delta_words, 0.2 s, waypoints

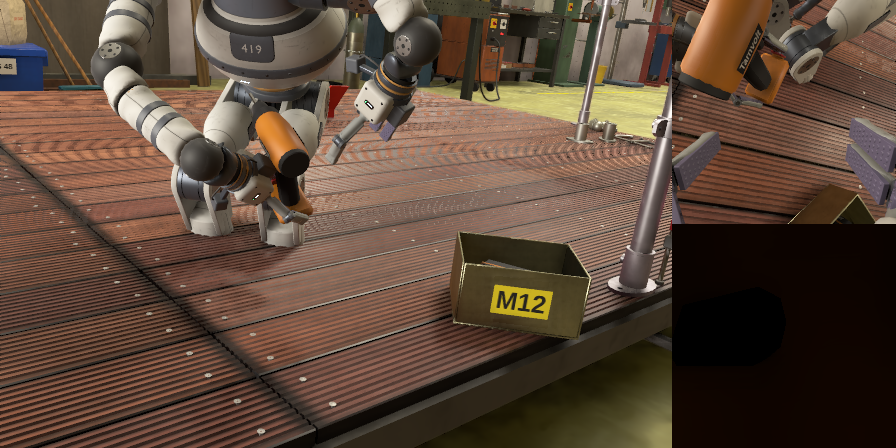R -55 337 1181, 60 40 69, 45 55 -70, 108. L 52 217 1091, -30 79 53, 62 -26 74, 120. Camera 502, 3 31 95, 100 -9 0

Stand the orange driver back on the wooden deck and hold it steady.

R right 11 down 1 away 1 tipnear 1 close 15 L left 52 up 18 near 1 tipnear 1 cw 11 tipleft 13
